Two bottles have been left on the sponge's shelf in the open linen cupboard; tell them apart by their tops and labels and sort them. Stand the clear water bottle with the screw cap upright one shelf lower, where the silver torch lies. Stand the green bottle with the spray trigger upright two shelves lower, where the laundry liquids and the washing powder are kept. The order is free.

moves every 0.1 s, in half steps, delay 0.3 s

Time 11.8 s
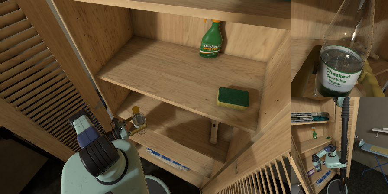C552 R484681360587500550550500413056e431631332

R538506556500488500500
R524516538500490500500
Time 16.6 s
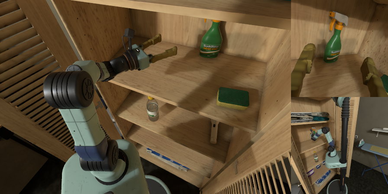C552 R518586378586500550550500414081e462559306

R526498514500498500500
hold
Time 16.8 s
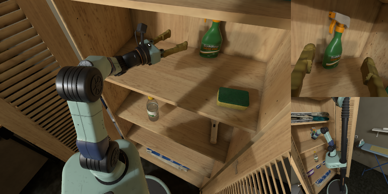C552 R526586383586500551551500414081e465561310

hold
R500500500
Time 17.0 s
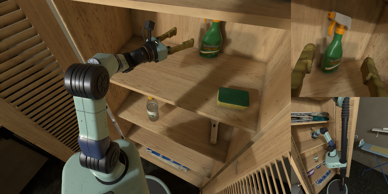C552 R530586385586500551551500414081e466561311

R506502503500498500475
R532508517500496500500
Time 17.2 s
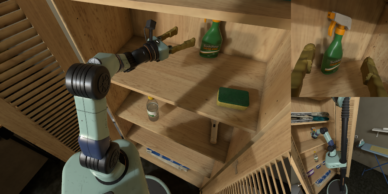C552 R530586384586500551551500414081e467561311

R560514534500492500500
R582520545500488500500
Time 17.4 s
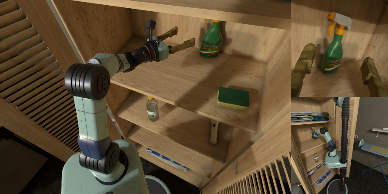C552 R530586385585500552552500415081e467561311

R590522548500488500500
R584518546500490500500
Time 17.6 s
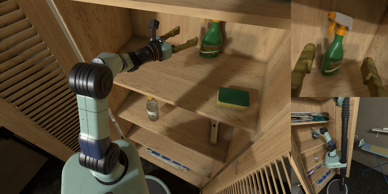C552 R536587388584500554554500416071e470564314

R572512542
R563504540500496500500
